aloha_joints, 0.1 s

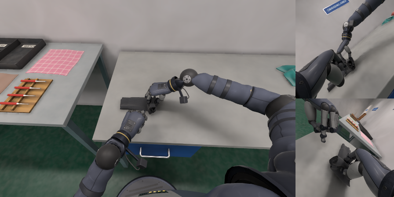R joints 52 52 -68 103 94 -44 -38, 499 -123 843, 6 19 -98, 29 94 20, 8, tips 15 37 123, 21 60 125, 4 59 125, -13 55 122, -27 57 110. L joints -10 10 -39 128 0 -37 2, 398 -61 871, 49 -41 -77, -59 49 -64, 0, tips 21 -44 80, 18 -48 125, 6 -43 75, -10 -40 66, -22 -38 60. Torso joints 670. Base. Head -12 52. Camera 124 -16 1374, 60 -13 -79, -21 -98 0
[-0.173, 0.181, -0.683, 2.239, -0.006, -0.647, 0.039, 0.00, 0.021, -0.044, 0.080, 0.018, -0.048, 0.125, 0.006, -0.043, 0.075, -0.010, -0.040, 0.066, -0.022, -0.038, 0.060, 0.908, 0.909, -1.185, 1.792, 1.634, -0.774, -0.664, 0.08, 0.015, 0.037, 0.123, 0.021, 0.060, 0.125, 0.004, 0.059, 0.125, -0.013, 0.055, 0.122, -0.027, 0.057, 0.110, 0.670, 0.000, 0.000, 0.000, -0.209, 0.907]

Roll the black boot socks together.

[-0.177, 0.194, -0.677, 2.247, 0.001, -0.644, 0.041, 0.00, 0.021, -0.045, 0.080, 0.017, -0.048, 0.124, 0.006, -0.043, 0.074, -0.010, -0.040, 0.066, -0.023, -0.038, 0.060, 0.987, 0.856, -1.233, 1.786, 1.527, -0.875, -0.535, 0.00, 0.016, 0.047, 0.119, 0.020, 0.054, 0.123, 0.004, 0.055, 0.123, -0.013, 0.055, 0.122, -0.027, 0.057, 0.110, 0.670, 0.000, 0.000, 0.000, -0.207, 0.906]
